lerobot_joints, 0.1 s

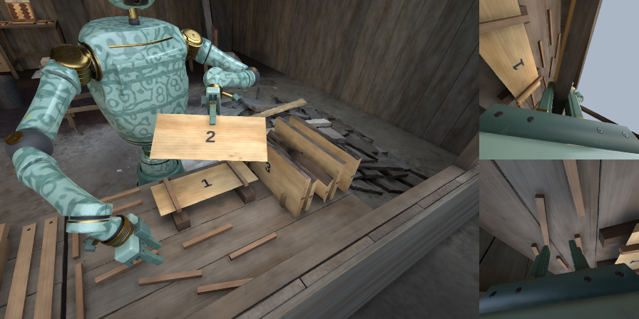R joints 61 47 -57 61 112 -77 139, 596 -359 89, 27 40 -88, -89 46 -6, 38. L joints 61 41 -70 136 46 -68 -23, 436 11 269, 60 -65 -47, 32 -34 88, 20. Torso joints 358. Base. Camera 965 -480 671, -50 61 -61, 76 65 3
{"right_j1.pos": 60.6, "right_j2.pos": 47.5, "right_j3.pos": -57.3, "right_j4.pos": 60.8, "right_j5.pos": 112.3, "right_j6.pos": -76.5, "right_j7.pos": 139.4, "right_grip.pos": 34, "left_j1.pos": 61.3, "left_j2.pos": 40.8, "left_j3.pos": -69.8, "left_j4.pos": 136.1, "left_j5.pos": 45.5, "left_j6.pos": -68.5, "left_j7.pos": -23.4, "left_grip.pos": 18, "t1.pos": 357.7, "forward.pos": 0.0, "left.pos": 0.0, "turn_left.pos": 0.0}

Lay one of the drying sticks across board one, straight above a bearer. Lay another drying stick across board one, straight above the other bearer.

{"right_j1.pos": 58.9, "right_j2.pos": 48.4, "right_j3.pos": -55.1, "right_j4.pos": 55.6, "right_j5.pos": 114.0, "right_j6.pos": -73.0, "right_j7.pos": 140.7, "right_grip.pos": 34, "left_j1.pos": 48.7, "left_j2.pos": 37.8, "left_j3.pos": -70.3, "left_j4.pos": 136.9, "left_j5.pos": 24.0, "left_j6.pos": -68.3, "left_j7.pos": -18.0, "left_grip.pos": 0, "t1.pos": 358.0, "forward.pos": 0.0, "left.pos": 0.0, "turn_left.pos": 0.0}
